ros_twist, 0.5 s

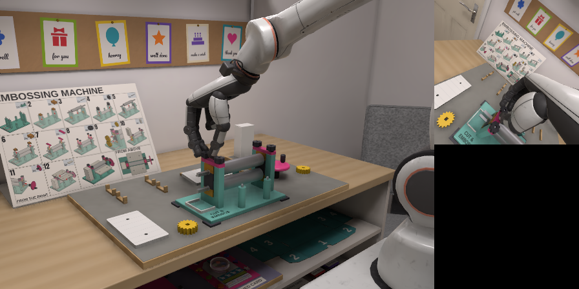R 538 95 157, 2 1 -100, 98 20 2, 13, tips 21 51 176, 34 85 178, 8 85 177, -14 61 80, -31 59 72. Base. Camera -160 634 415, 75 -61 -27, -63 -78 2

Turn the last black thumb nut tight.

twist: {linear: {x: 0.000, y: 0.003, z: 0.000}, angular: {x: 0.00, y: 0.00, z: -0.68}}
gripper: {position: 0.000}
thumb: {thumb_x: 0.000, thumb_y: 0.000, thumb_z: 0.000}
index: {index_x: 0.000, index_y: 0.000, index_z: 0.000}
middle: {middle_x: 0.000, middle_y: 0.000, middle_z: 0.000}
ring: {ring_x: 0.000, ring_y: 0.000, ring_z: 0.000}
little: {little_x: 0.000, little_y: 0.000, little_z: 0.000}
cmd_vel: {linear: {x: 0.000, y: 0.000}, angular: {z: 0.000}}
